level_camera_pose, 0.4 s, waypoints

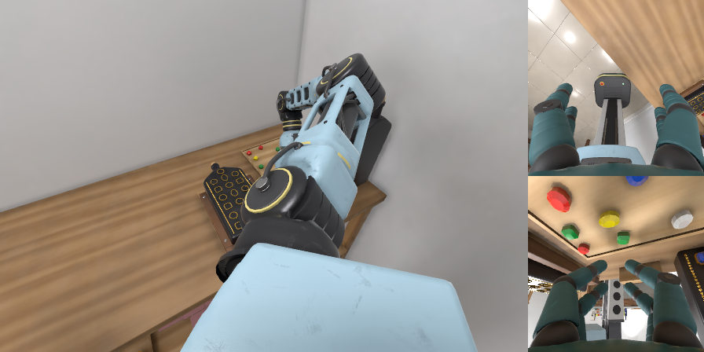R 99 498 518, 8 79 -61, 99 1 15, 23, tips 19 -19 131, 19 20 131, -19 20 131, -19 -19 131. L -377 217 37, 0 100 0, 22 0 98, 112, tips 19 66 131, 19 -66 131, -19 -66 131, -19 66 131. Base. Head -77 44. Camera 564, 0 70 71, 100 0 0
R525625380508579439599501515023t500500500i500500500m500500500r500500500 L406554259500600500522500598112t500500500i500500500m500500500r500500500 B500500500 E500500

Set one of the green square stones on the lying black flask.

R527628382507579439599500512023t500499500 E501500
